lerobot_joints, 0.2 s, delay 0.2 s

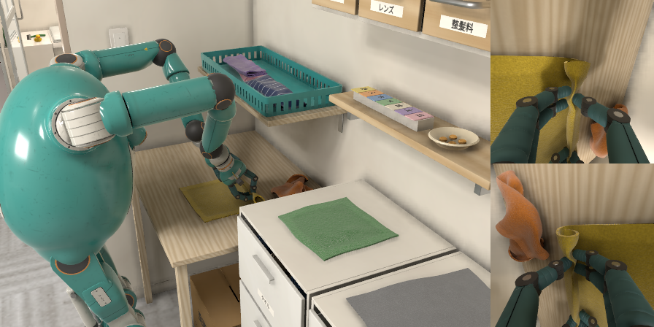R joints 105 23 -126 96 46 -47 -54, 514 -35 35, 55 2 -83, -83 0 -56, 0, tips 0 -9 144, 12 8 145, -12 8 145. L joints 99 36 -122 103 -142 48 120, 513 102 34, 55 -3 -84, 84 0 55, 3, tips 0 9 143, 12 -9 145, -12 -13 146. Torso joints 485. Base. Camera -68 -1414 868, 34 83 -43, 92 -39 -3
{"right_j1.pos": 104.9, "right_j2.pos": 22.6, "right_j3.pos": -126.1, "right_j4.pos": 96.0, "right_j5.pos": 46.2, "right_j6.pos": -46.6, "right_j7.pos": -53.9, "right_grip.pos": 0, "right_thumb_x.pos": 0.0, "right_thumb_y.pos": -8.6, "right_thumb_z.pos": 143.5, "right_index_x.pos": 11.5, "right_index_y.pos": 8.5, "right_index_z.pos": 145.1, "right_middle_x.pos": -11.5, "right_middle_y.pos": 8.3, "right_middle_z.pos": 144.9, "left_j1.pos": 98.9, "left_j2.pos": 35.9, "left_j3.pos": -122.3, "left_j4.pos": 102.7, "left_j5.pos": -141.6, "left_j6.pos": 48.4, "left_j7.pos": 120.4, "left_grip.pos": 2, "left_thumb_x.pos": 0.0, "left_thumb_y.pos": 8.6, "left_thumb_z.pos": 142.7, "left_index_x.pos": 11.5, "left_index_y.pos": -9.1, "left_index_z.pos": 144.6, "left_middle_x.pos": -11.5, "left_middle_y.pos": -12.9, "left_middle_z.pos": 146.4, "t1.pos": 484.9, "forward.pos": 0.0, "left.pos": 0.0, "turn_left.pos": 0.0}

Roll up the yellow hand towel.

{"right_j1.pos": 106.7, "right_j2.pos": 23.0, "right_j3.pos": -126.6, "right_j4.pos": 93.6, "right_j5.pos": 58.6, "right_j6.pos": -40.1, "right_j7.pos": -63.6, "right_grip.pos": 0, "right_thumb_x.pos": 0.0, "right_thumb_y.pos": -5.9, "right_thumb_z.pos": 142.0, "right_index_x.pos": 11.5, "right_index_y.pos": 6.6, "right_index_z.pos": 144.3, "right_middle_x.pos": -11.5, "right_middle_y.pos": 7.4, "right_middle_z.pos": 144.0, "left_j1.pos": 101.6, "left_j2.pos": 35.8, "left_j3.pos": -123.3, "left_j4.pos": 100.0, "left_j5.pos": -128.2, "left_j6.pos": 41.8, "left_j7.pos": 111.1, "left_grip.pos": 0, "left_thumb_x.pos": 0.0, "left_thumb_y.pos": 6.3, "left_thumb_z.pos": 142.1, "left_index_x.pos": 11.5, "left_index_y.pos": -7.4, "left_index_z.pos": 144.7, "left_middle_x.pos": -11.5, "left_middle_y.pos": -6.9, "left_middle_z.pos": 144.5, "t1.pos": 484.9, "forward.pos": -0.2, "left.pos": 0.0, "turn_left.pos": 0.0}
